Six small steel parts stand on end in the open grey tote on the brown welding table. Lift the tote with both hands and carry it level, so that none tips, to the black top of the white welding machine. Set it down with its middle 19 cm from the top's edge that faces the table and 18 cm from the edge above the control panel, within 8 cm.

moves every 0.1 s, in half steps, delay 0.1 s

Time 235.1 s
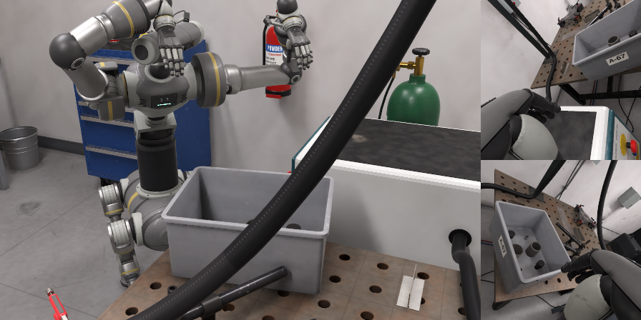C525 R450588604500600500535500406081t513490603i518589604m503590605r489590602l476588586e382569580 L543599661500600500466500594080t513510603i518411604m503410605r489410602l476412586e546623722

hold
R503500486499498498500t500503501i500497501m500496500r500496500l500497501 L502504488499498503500t500497501i500503501m500504500r500504500l500503501
R509502464498496494500t500507501i500493501m500493500r500493500l500495503 L506512472497494503500t500493501i500507501m500507500r500507500l500505503
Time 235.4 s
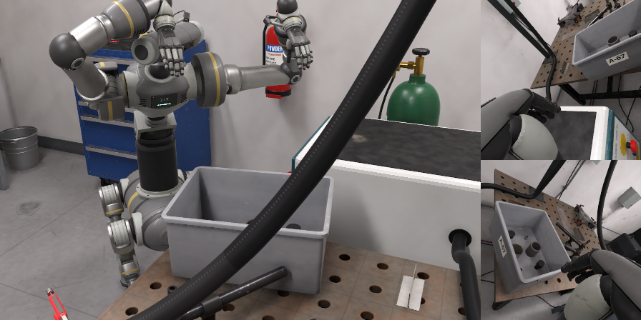C525 R451588603501600500535499406081t513490603i518588604m503589605r489589602l476587586e381570580 L543600660499600500465500594080t513510603i518412604m503411605r489411602l477413586e546623722

R515506437495494487500t500510501i500490501m500490500r500490500l500493504 L509522449494490507500t500490501i500510501m500510500r500510500l500507504
R520512418490492482500t500511500i500490500m500489500r500490500l500494503 L513530432491486510500t500489500i500510500m500511500r500510500l500506503
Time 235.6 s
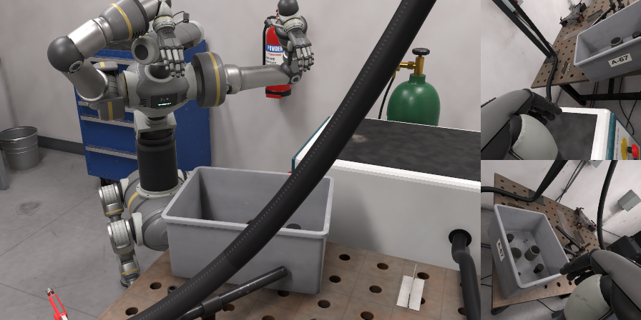C525 R452588597505600498537496407073t513496605i518581606m503583605r490583602l476583588e379573577 L544602655497600498462501592073t513504605i518418606m503417605r490417602l476417588e546623722

R521518409489490479500t500511500i500490500m500489500r500489500l501494503 L515538422490484513500t500489500i500510500m500511500r500511500l500507503
R521526409486490476500t500510500i500490500m500489500r500490500l501493502 L516540418488482514500t500490500i500510500m500510500r500511500l500507502
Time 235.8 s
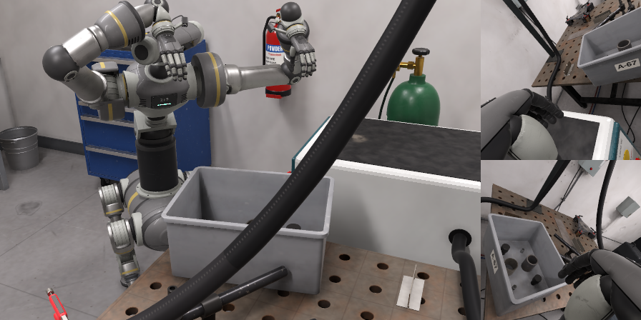C525 R455590587512599495540490409060t513503604i518575605m503576605r490576602l476579590e376579574 L546606647493600494456502590060t513497605i518425605m503424605r490424602l477421590e546623721

R516536413485488474500t500513500m500496500r500494500l500493502 L515542416489482515500t500487500m500504500r500506500l500507502
R512542419484486472500t500501500i500501500r500499500l500499500 L514542418489482515500t500499500i500499500r500501500l500503501
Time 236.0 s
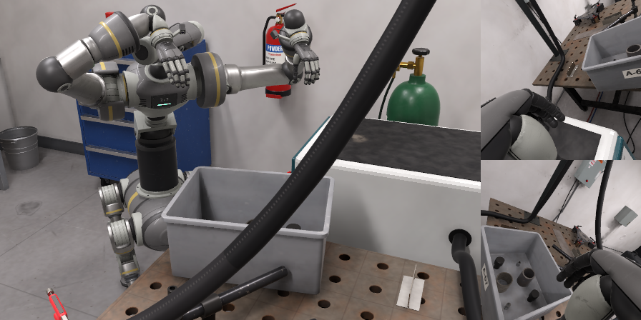C525 R457594577522597490542481411048t513510605i518569606m503570605r490571602l478573592e371587571 L547610638488599489450503587048t513490605i518430606m503429605r490430602l477426592e547622720

R509546427481486471500t500501500i500499500m500498500r500499500l499501499 L512544419489480515500t500499500i500501500m500502500r500501500l500503500
R505548435481486471500t500498500l499501499 L511542417489480515500t500502500
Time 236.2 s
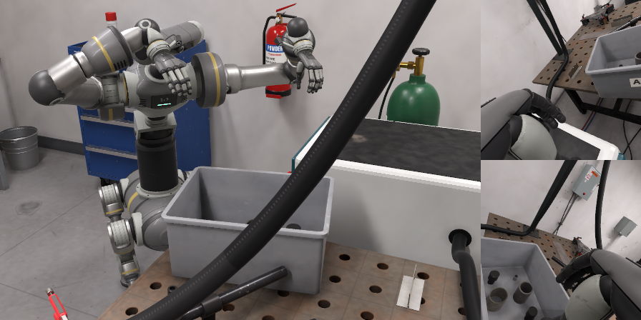C525 R459598569533593485545471415048t513510605i518571606m503571605r490571602l478571593e365596569 L549615629483597485444503583048t513490605i518429606m503429605r490429602l477427592e548621718

R502550443480486472500m500498500l499499500e437576500 L512540415491480515500
R500552448480486472500r500499500l499501499 L510538416491478515500
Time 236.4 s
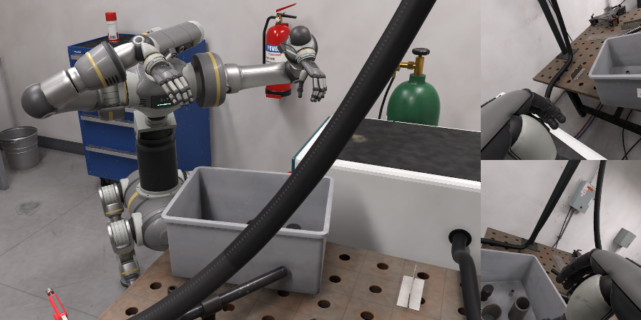C525 R460604562543588481545460420046t513510605i518569606m503569605r490570602l477569593e358604569 L550619619479596480438502578046t513490605i518431606m503431605r490430602l477429592e549619714

R495550452480486472500l500501499 L508536414493478514500
R492550456478486474500l500503499 L510534414493478514500
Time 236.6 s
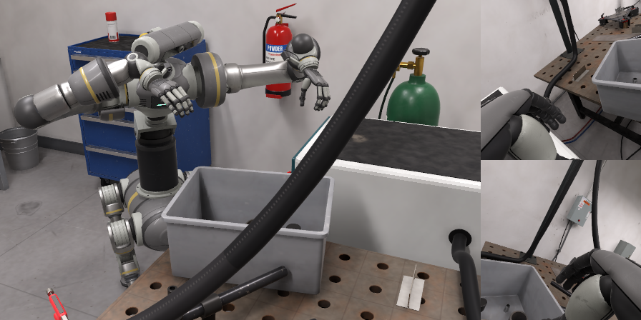C525 R460609557553581477545450426046t513510605i518569606m503569605r490569602l477568593e352612570 L551623610475594476431501573046t513490605i518431606m503431605r490431602l477429592e551617710

R490550456475486476500 L508530410494478511500
R490550454474486478500 L506526411494480511500
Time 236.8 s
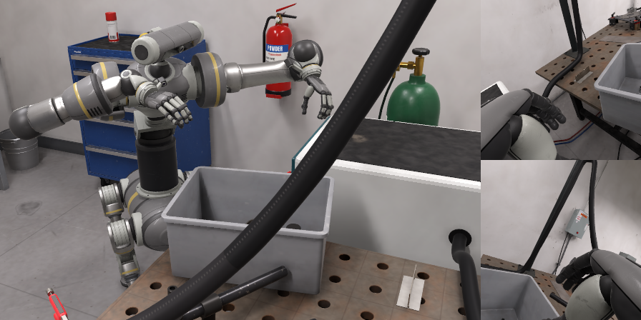C525 R459614552562574473543439433046t513510605i518569606m503569605r490569602l478568593e346620572 L552626600473592472426499567046t513490605i518431606m503431605r490431602l477429592e553614703

R488548451473484481500 L505522409496480510500
R486546450472482486500 L505520409498480510500e509484418
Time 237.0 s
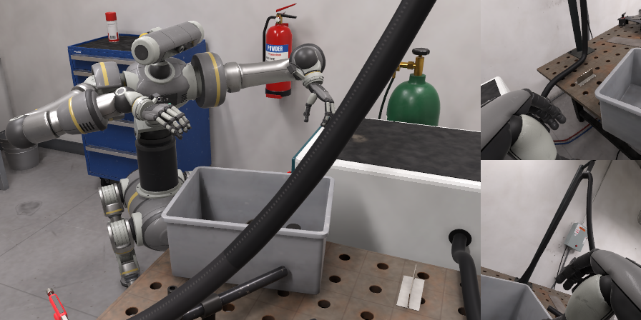C525 R458619547568567469542430442046t513510605i518569606m503569605r490569602l478568593e341627575 L553629590471590468421497561046t513490605i518431606m503431605r490431602l477429592e555611695

R484546450474482494500e473550524 L505518407498480510500
R483546449474480500500e482540520 L505518407498482510500
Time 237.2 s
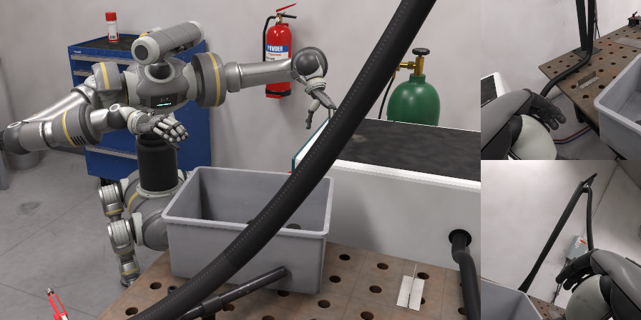C525 R457624542572562468544424453046t513510605i518569606m503569605r490569602l478568593e338633578 L553631580470589466417494556046t513490605i518431606m503431605r490431602l477429592e556610686

R486540450475480508500e488510512 L505514407497482508500
R488536455480480515500e491470499 L502516406499482507500
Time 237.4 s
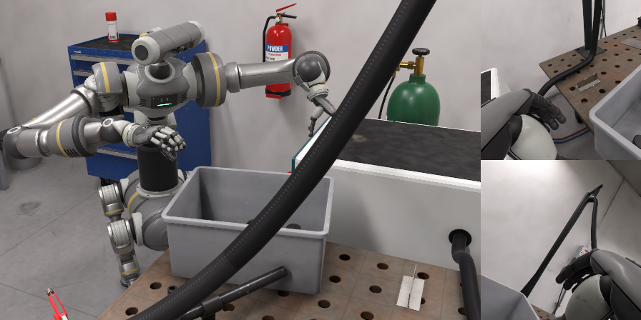C525 R455628536573560468549421464046t513510605i518569606m503569605r490569602l478568593e337634579 L554632570470588463414491550046t513490605i518431606m503431605r490431602l477429592e555608676

R492530460484482520500 L503518408500484504500
R493528462487484521500 L504522412500484504500
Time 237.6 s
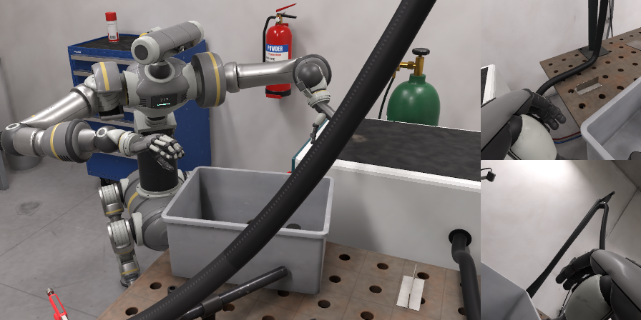C525 R454632532571563469557423472046t513510605i518569606m503569605r490569602l478568593e337628578 L554634560470587461411489545046t513490605i518431606m503431605r490431602l477429592e554607666

R493524468491484521500 L503518419498486505500
R493522473493484520500 L502520426500486504500e476504426
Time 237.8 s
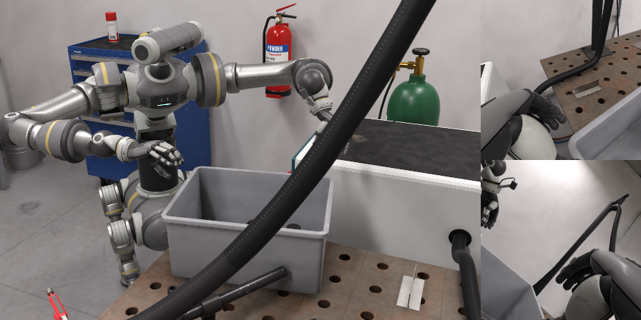C525 R453635528568567470564426479046t513510605i518569606m503569605r490569602l478568593e338617577 L555636551470586459409488540046t513490605i518431606m503431605r490431602l477429592e552606658

R491522473496486521500 L503524429500488504500e473508429
R492526475496488521500 L504524436499490503500e473508435
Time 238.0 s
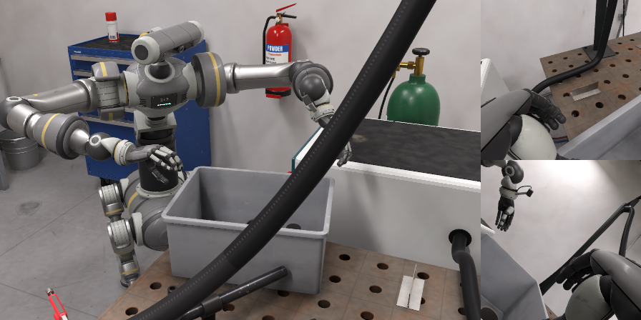C525 R453637525564571473570431484046t513510605i518569606m503569605r490569602l478568593e341606576 L555639543471586458408486536046t513490605i518431606m503431605r490431602l477429592e549607650

R493522479497490519500 L501520445499490503500e474506444
R496518484500492515500 L501516461
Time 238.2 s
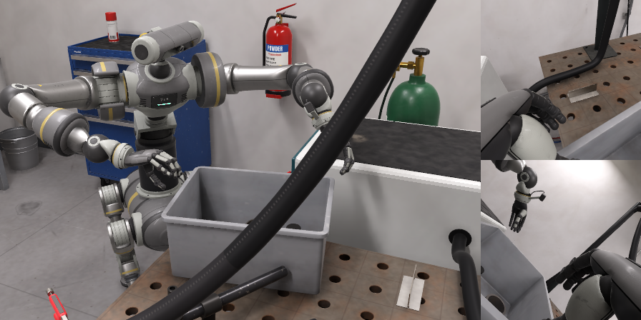C525 R452640523560575474575435488046t513510605i518569606m503569605r490569602l478568593e345599575 L555641537471586457407485532046t513490605i518431606m503431605r490431602l477429592e546608643

R498508490500494511500 L500510474498496501500
R499502498
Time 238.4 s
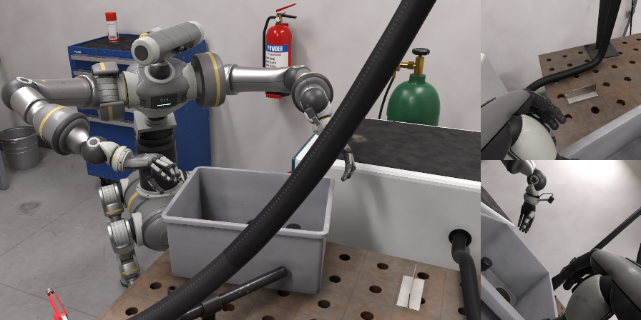C525 R451641522558578475578439490046t513510605i518569606m503569605r490569602l478568593e347595575 L555642534471585456406485531046t513490605i518431606m503431605r490431602l477429592e545608640

hold
hold
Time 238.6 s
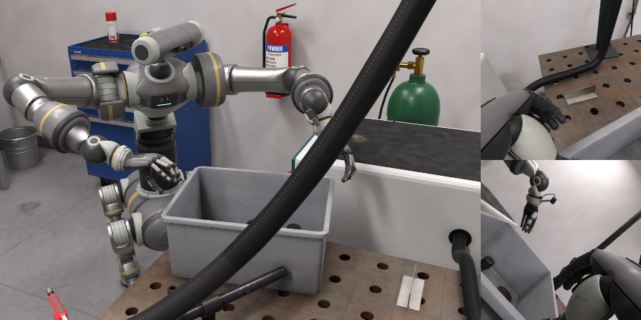C525 R451641522557578475579439490046t513510605i518569606m503569605r490569602l478568593e348595575 L555642534472585456406485531046t513490605i518431606m503431605r490431602l477429592e544608640

L502502499
hold
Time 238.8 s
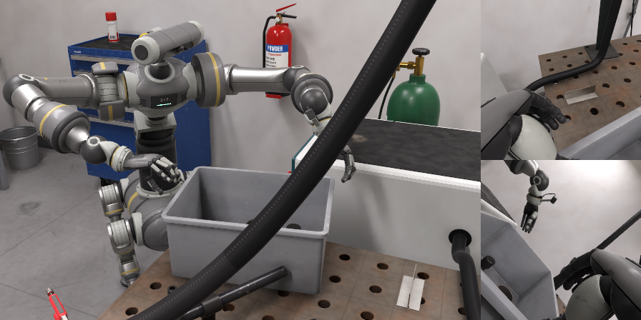C525 R451641522557578475579439490046t513510605i518569606m503569605r490569602l478568593e348595575 L556643534472585456406485531046t513490605i518431606m503431605r490431602l477429592e544609640

R500502500t500502500i500498500m500498500r500498500l499506498 L500500500t500499500i500502500m500502500r500502500l500502500
R500512500t500505500i500495500m500495500r500495500l499503498 L498510501t500496500i500505500m500505500r500505500l500505500
